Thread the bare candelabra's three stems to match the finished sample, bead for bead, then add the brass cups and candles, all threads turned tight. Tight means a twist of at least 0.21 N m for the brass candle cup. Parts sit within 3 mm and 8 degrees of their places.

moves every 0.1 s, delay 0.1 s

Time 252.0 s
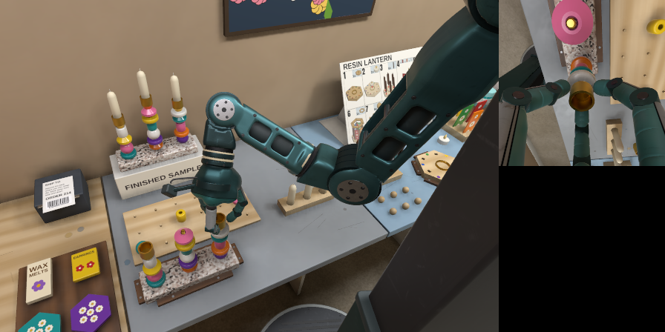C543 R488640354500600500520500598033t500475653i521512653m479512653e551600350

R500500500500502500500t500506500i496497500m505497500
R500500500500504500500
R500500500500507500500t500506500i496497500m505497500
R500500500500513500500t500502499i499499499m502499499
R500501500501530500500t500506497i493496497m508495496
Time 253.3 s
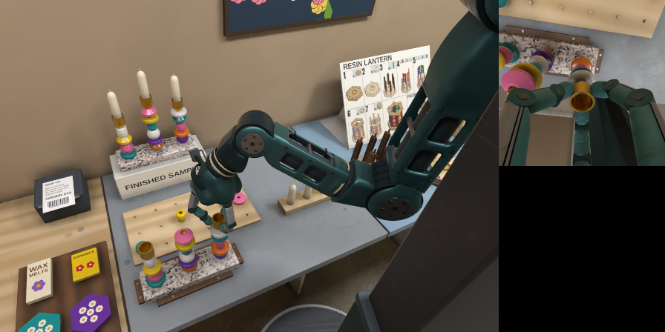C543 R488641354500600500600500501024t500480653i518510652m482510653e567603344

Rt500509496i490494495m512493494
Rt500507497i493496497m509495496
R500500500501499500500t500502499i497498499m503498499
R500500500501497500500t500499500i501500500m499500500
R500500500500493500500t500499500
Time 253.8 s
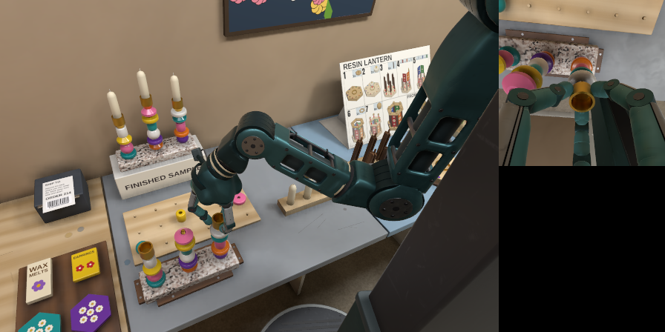C543 R488640354500600500600500503027t500478653i519511653m481511653e567603344

R500500500499487499500t500498500i501501500m499501500
R500500500500470499500t500498500i502501500m498501500
R500500500500453500500t500498500m498501500
R499500500500444500500
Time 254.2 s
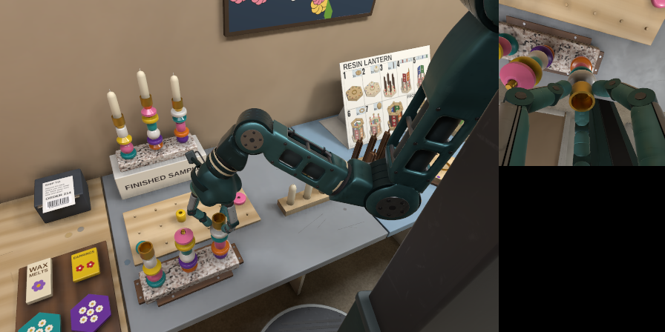C543 R488641354501600501594499533031t500476653i520512653m480512653e564603345

R499500500500443500500
R499499500499443500500
R500499500499447500500
R500499501499466500500
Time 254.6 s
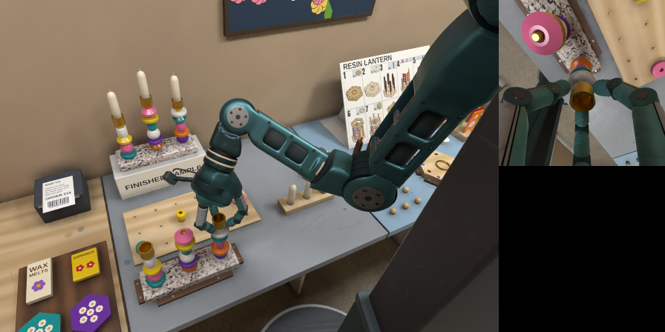C543 R487640354500600501540499592033t500475653i521512653m479512653e553601350

R500500500500487499500
R500500500500498499500
hold
Rt500504500i497498500m504498500
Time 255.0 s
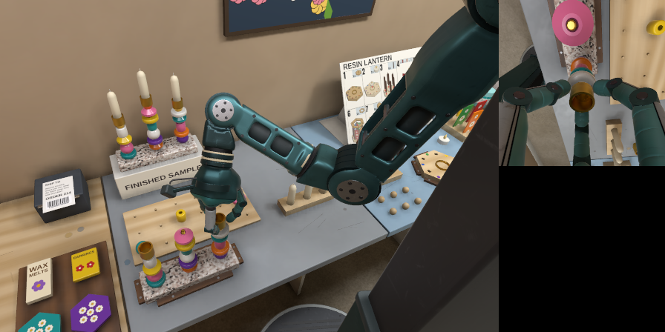C543 R487640354500600501520499598033t500475653i521512653m479512653e551600350

R500500500500502500500t500506500i495497500m506497500
R500500500500504500500t500506500
R500500500500507500500t500501500i498499500m502499499
R500501500500513500500t500506497i494496497m508495496
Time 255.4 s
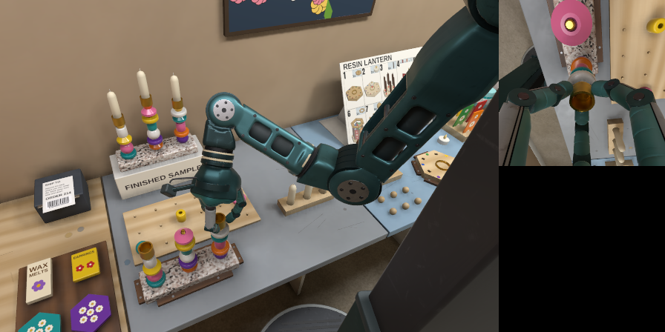C543 R487640354500600501524499597027t500479654i519511653m481511654e552601350

R500501500500530500500t500510495i488493493m514492492
R500501500501547500500t500512495i486492493m516491492
R501500500501555500500t500510495i489494494m514492493
R501500500500557501500t500511495i487493493m515491492
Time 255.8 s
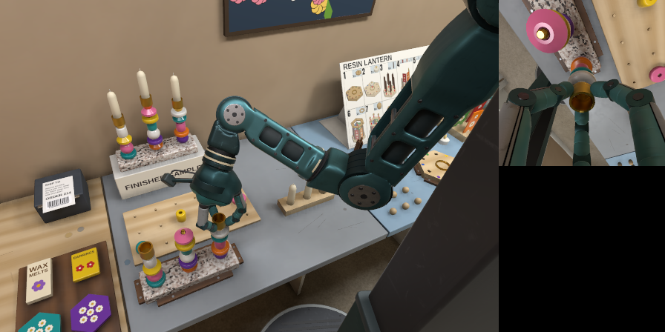C543 R487641354501600501568498574025t500480653i518510652m482511653e560602347

R501500500500557501500t500512495i486492493m516491492
R500500500500553501500i485491492m517490491
R500499500500534501500t500513494
hold
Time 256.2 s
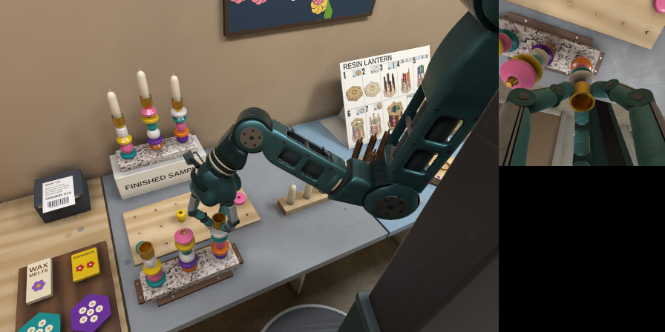C543 R487641354500600499600500503024t500480652i518510652m482510653e567603344

R500499500501502500500t500511496i487493494m514492493
Rt500509496i490494495m512493494
hold
Ri489494495
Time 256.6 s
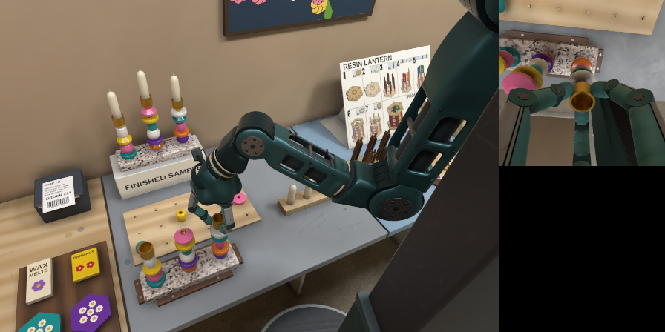C543 R487641354500600500600500501025t500480652i518510652m482511653e567603344

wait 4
R500499500500499500500t500504498i494497497m506496497
R500499500500497500500t500499500i499500500m501500500
R500499500500493500500i501500500m499500500
R500499500500487500500t500499500i501501500m499501500
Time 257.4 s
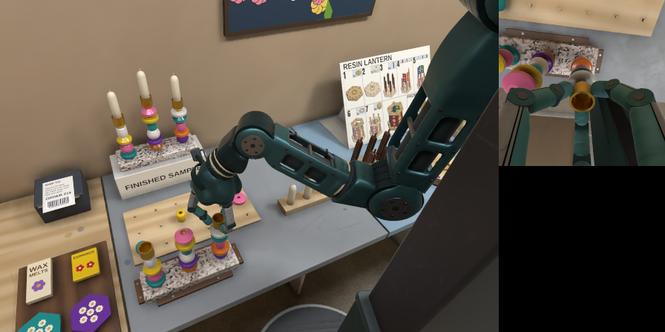C543 R487640354500600500600500506028t500478653i519511653m481511653e567603344

R501500500500470499500t500498500i502501500m498501500
R501500500500453499500t500497500i502501500
R500500500500445500500m498501500
R499500500499443500500
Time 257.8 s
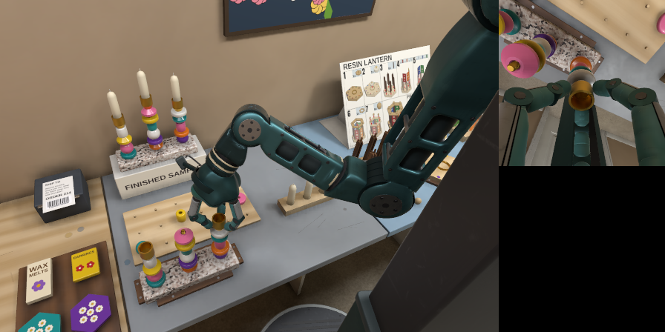C543 R488640354501600501580499560032t500476653i521512653m479512653e562603346

R499500500499442500500
R499500500500446500500
R500500500500466500500
R500499500499487499500
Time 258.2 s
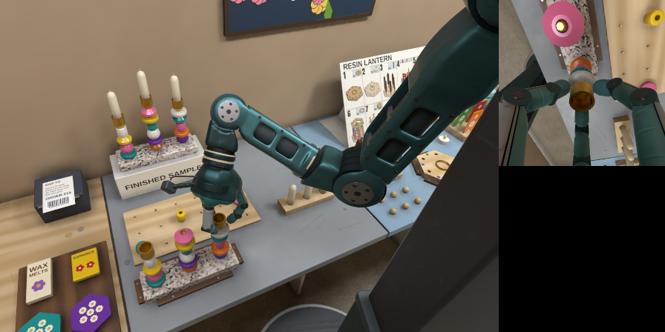C543 R487640354499600501520499598033t500475653i521512653m478513653e552601350

hold
hold
hold
hold
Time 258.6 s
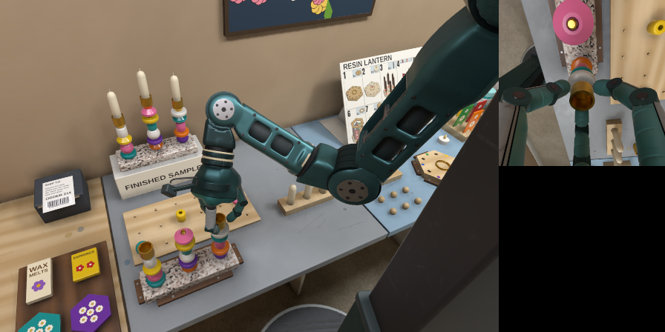C543 R488640354500600500520500598033t500475653i521512653m478513653e551600350

R500501500
hold
R500501500
hold
hold
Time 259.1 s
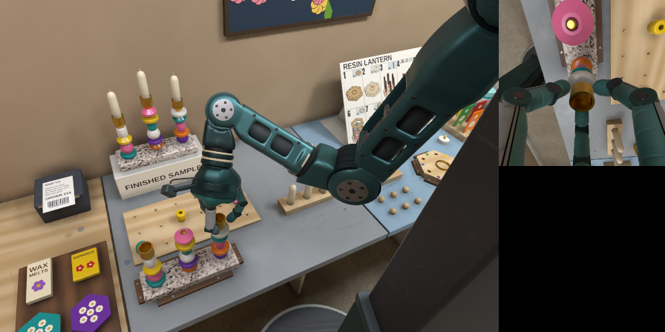C543 R487640354500600500520500598033t500475653i521512653m478513653e551600350

R500500500501501500500t500504500i497498500m504498500
R500500500501503500500t500506500i495497500m506497500
R500500500500507500500m506497500
R500500500500514500500t500501500i495497500m502499499
R500500500500530500500t500505498i494497497m508495496
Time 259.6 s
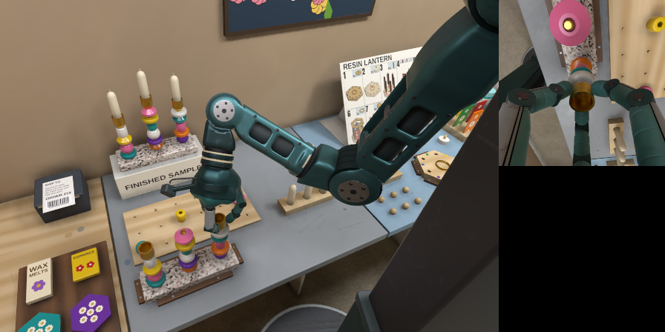C543 R487640354501600501531499595027t500479653i519511654m481511654e552601350

R500501500500547500500t500510496i488493494m513492493
R501500500500555500500t500513494i486492491m517490491
R501500500500557501500t500513494i485491492m517490491
R500500500501557501500
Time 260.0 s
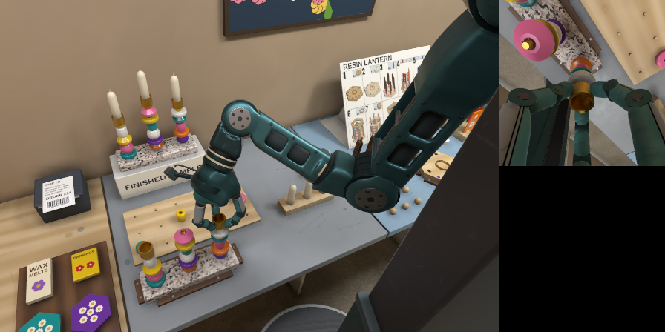C543 R487641354502600500581499559025t500480653i517510653m482511653e562603346

R500499500501553501500i485491492
R500499499500534501500
hold
hold
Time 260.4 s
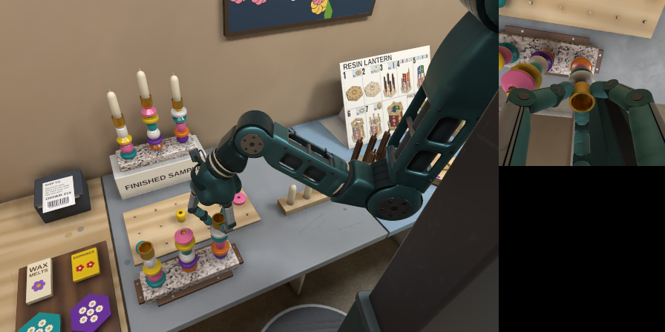C543 R487641354501600500600499501024t500480653i517510653m482511653e567603344

hold
R500499499501499500500t500506497i492495496m509495496
R500499499500497500500t500499500i499500500m501500500
R500499500500493500500i501500500m499500500
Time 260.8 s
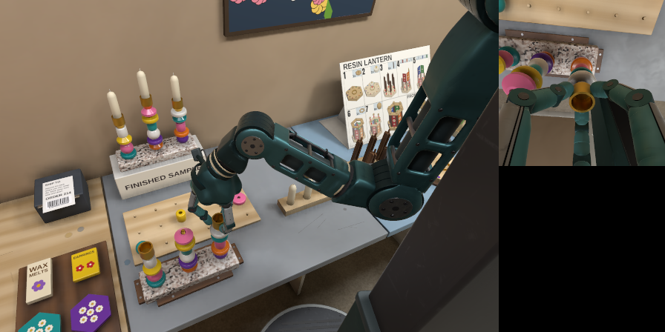C543 R487641354501600500600499502025t500479653i518510653m482511653e567603344

R500500500500487500500t500499500i501501500m498501500
R500500500500470499500t500498500i501501500m498501500
R500500500500453499500t500497500i502501500m498501500
R499500500500444500500i502501499
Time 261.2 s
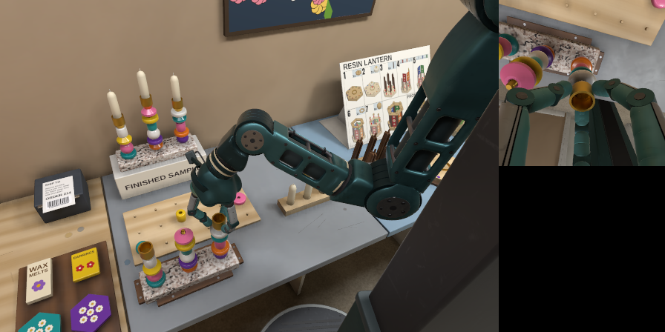C543 R488640354501600501590498543031t500476653i520512653m479512653e563603345

R499500500500443500500m498501500
R499500501499443500500
R500500501499446500500m500500499
R500499500499466500500
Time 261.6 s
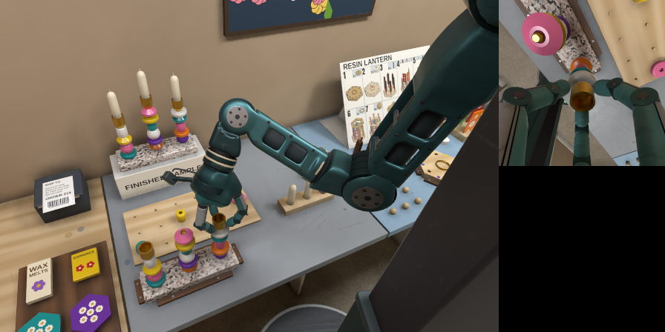C543 R487641354500600501531499595034t500475653i522513652m478513653e553601350

R500499500500487499500
R500500500500498499500
hold
R501500500500501500500t500504499i498499500m502499500
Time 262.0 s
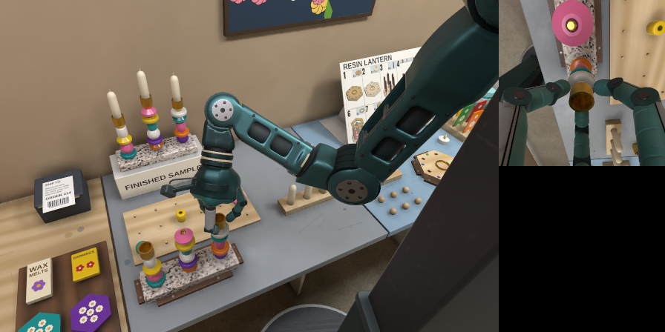C543 R487640354500600501520499598033t500475653i522513652m479512652e551600350

R500500500500502500500t500506499i496498500m504498500
R500500500500504500500t500506500
R500500500500507500500t500502500i496498500m502499500
R500500501500513500500i499500500
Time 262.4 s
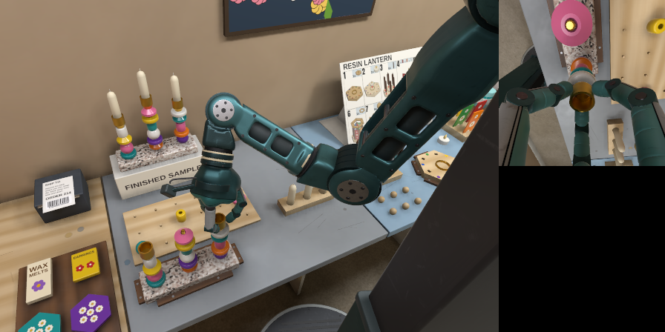C543 R487640354500600501525499597027t500479653i519511653m480512653e552601350

R500501501500530500500t500505498i494497498m507496497
R500501500501547500500t500510496i489494495m512493494
R501500500501555500500i489494495m513493494
R501500500500557501500t500511495i489493494m514492493
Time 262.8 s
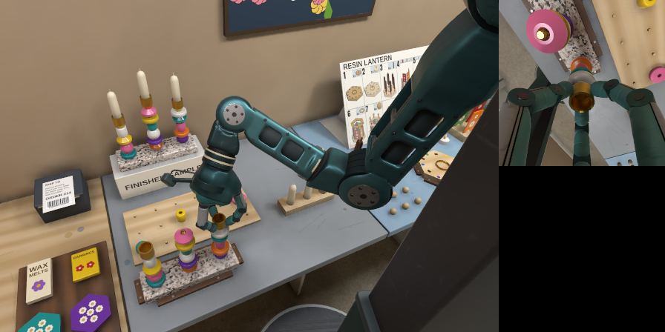C543 R487641354502600501575498566025t500480653i518510652m481511652e560602347

R501500500500557501500t500512494i487493493m515491492
R500500499500553501500i487492493
R500500499500534501500
R500499499
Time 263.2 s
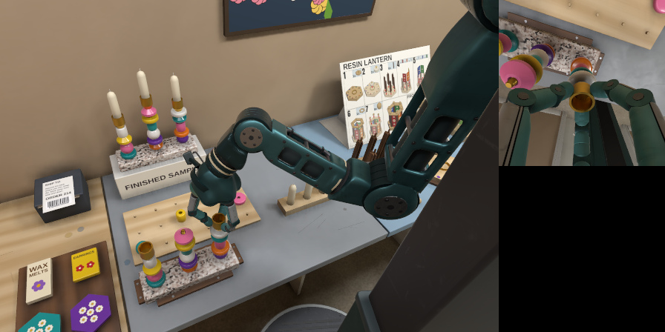C543 R487641354501600500600499506024t500480652i518510652m481511652e567603344

R500499499501502500500
Rt500510496i489493494m513492494
Rt500508497i491495496m510493496
Rt500507497i493496496m508495496
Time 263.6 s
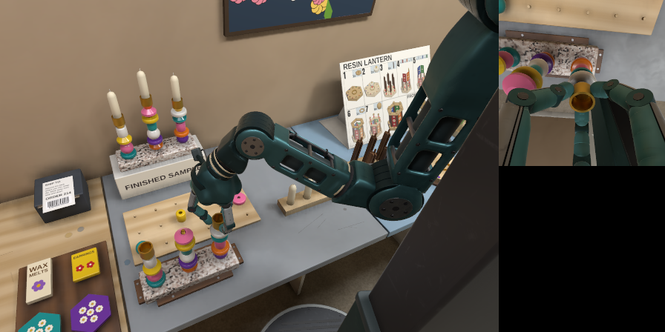C543 R487641354500600500600500501025t500480652i518510652m481511652e567603344

R500500499500499500500t500502499i497498499m503498499
R500500499500497500500t500500499i500500499m500500499
R500500500500493500500t500499500i501500500m499501500
R500500500500487499500t500498500i501501500m498501500
R500500500500470499500
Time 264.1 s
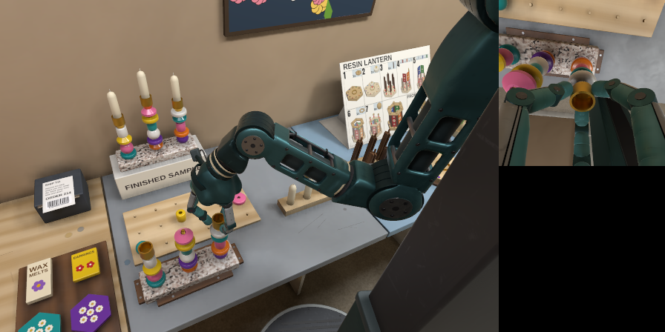C543 R487641354500600500600500508028t500478652i520511652m480512652e566603344

R500500500500453500500i501501500
R500500501500445500500
R500500501499443500500
R499500500499442500500
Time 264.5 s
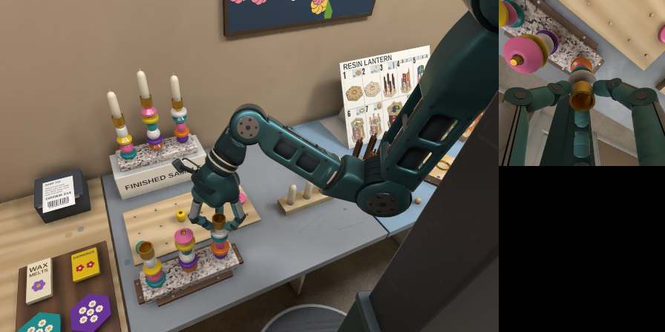C543 R488641354501600501573499568031t500477652i521512652m479512652e559602347

R499499500500446500500
R499499500500466500500t500499500
R500500500
R501500500500498499500
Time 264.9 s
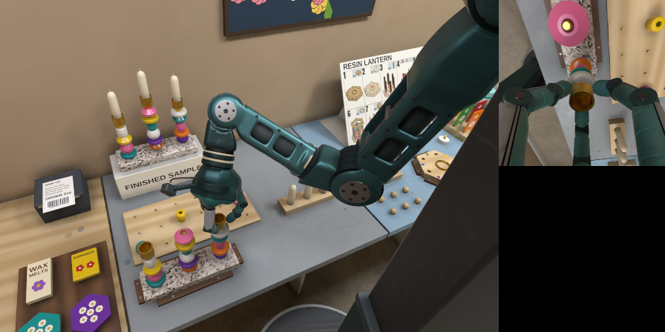C543 R487641354499600501520499598032t500476652i521512652m479512653e551600350

hold
R500500500
Rt500503500i498499500m503499500
R500500500500502500500t500505500i496498500m504497500
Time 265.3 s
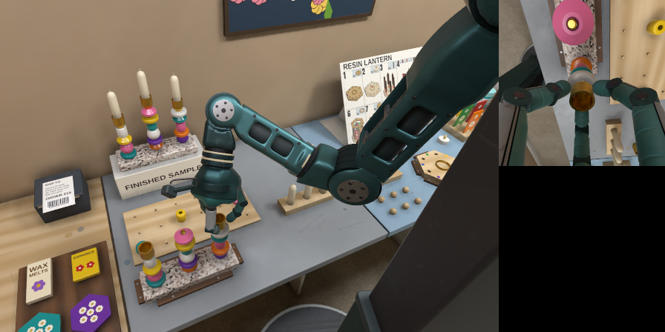C543 R487640354500600501520499598031t500476652i521512652m479512652e551600350

R500500500500504500500t500505500
R500500500500507500500t500500499i496498500m500500499
R500500500500513500500t500503498i496498498m505497497
R500501501500530500500t500508496i491495495m511494494
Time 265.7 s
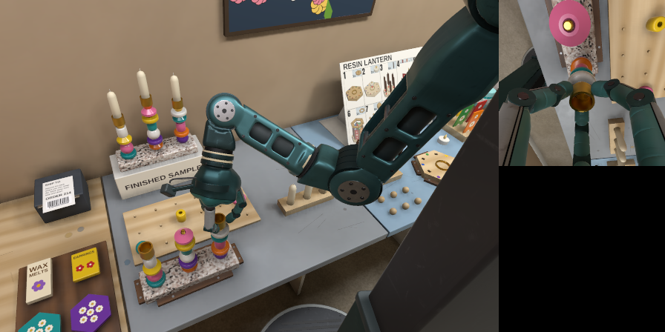C543 R487640354500600501530499595027t500478652i518511653m480512652e552601350

R501501501500547500500t500509497i490494495m513493495
R501500500500555500500t500510496i489494494m513492494
R501500500500557500500t500511496i488493494m514492494
R501500499501558501500t500512495i486492493m515491492
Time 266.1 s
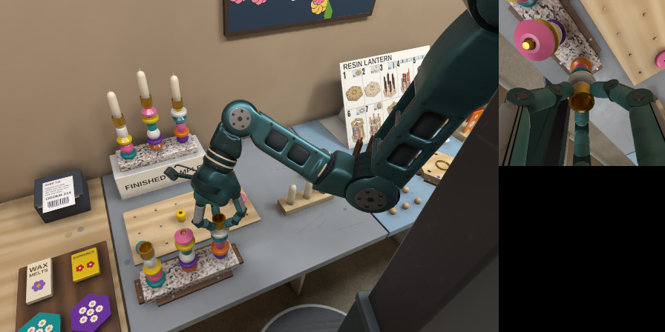C543 R487641354502600500587498550025t500480652i517510652m481511652e562603346

R500500499501553501500
R500499499500534501500
Rm515491493
hold
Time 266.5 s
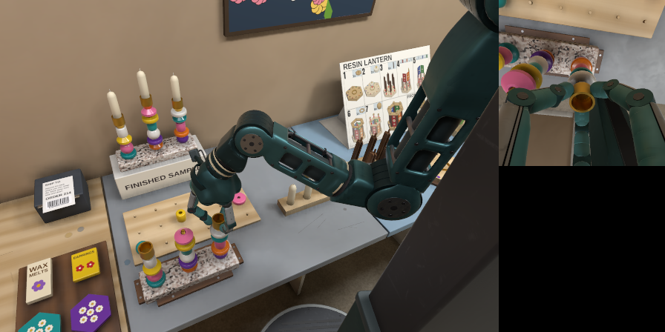C543 R487641354501600499600499501024t500480652i518510652m481511652e567603344

R500500499501500500500
hold
hold
R500500499500498500500t500508497i489494495m511493495
